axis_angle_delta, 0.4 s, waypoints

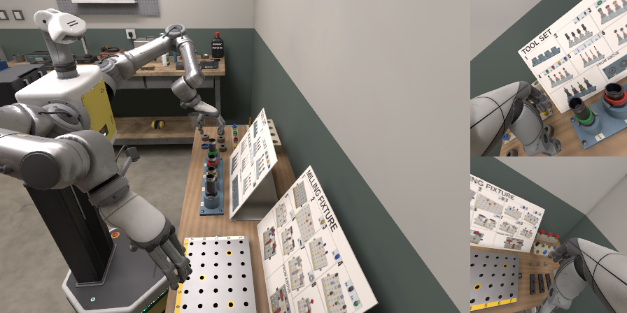R 413 -618 294, 0 0 -100, 81 -59 0, 104, tips 9 -10 133, 25 112 135, 7 113 135, -11 113 131. L 519 151 153, 0 0 -100, -100 0 0, 64, tips 12 -11 134, 25 -91 136, 7 -91 136, -11 -91 131. Base. Camera 524 -953 735, 8 83 -55, 100 -10 0

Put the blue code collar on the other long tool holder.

right position: 0.0 0.0 0.0
left position: -3.1 11.2 -8.4; rotation: 0.82 0.34 0.46 0.2; gripper: 6.4; thumb: 0.0 0.0 0.0; index: 0.0 0.1 0.0; middle: 0.0 0.0 0.0; ring: 0.0 0.0 0.0
base: 0.0 0.0 0.0
